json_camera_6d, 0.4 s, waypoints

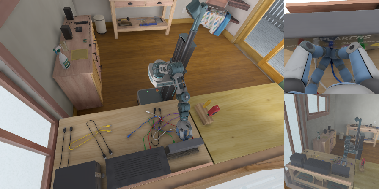R 325 344 1004, 7 97 21, -81 -7 58, 8, tips 0 -12 151, 6 0 149, 0 15 154, -16 0 154. Base. Camera 1083, 7 -57 -82
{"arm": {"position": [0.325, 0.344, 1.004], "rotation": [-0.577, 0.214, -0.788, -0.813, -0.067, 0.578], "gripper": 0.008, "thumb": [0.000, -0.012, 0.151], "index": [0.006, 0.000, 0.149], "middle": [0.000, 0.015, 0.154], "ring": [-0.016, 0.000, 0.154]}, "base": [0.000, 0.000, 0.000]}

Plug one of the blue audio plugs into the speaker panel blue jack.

{"arm": {"position": [0.327, 0.353, 0.999], "rotation": [-0.578, 0.211, -0.788, -0.813, -0.064, 0.579], "gripper": 0.018, "thumb": [0.000, -0.019, 0.156], "index": [0.016, 0.000, 0.154], "middle": [0.000, 0.015, 0.154], "ring": [-0.015, 0.000, 0.154]}, "base": [0.000, 0.000, 0.000]}
